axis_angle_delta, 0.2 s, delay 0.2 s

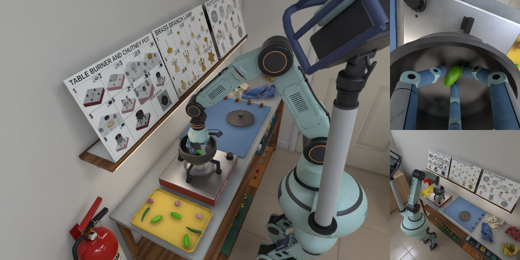R 440 85 990, 0 0 -100, 23 97 0, 31, tips 0 -26 147, 19 12 145, -19 11 145. Base. Camera 23 810 1791, 40 -67 -62, -88 -47 -7

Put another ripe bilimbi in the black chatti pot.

position: 0.0 0.0 0.7; gripper: 3.5; thumb: 0.0 0.0 0.0; index: 0.3 0.1 0.1; middle: -0.3 0.2 0.1
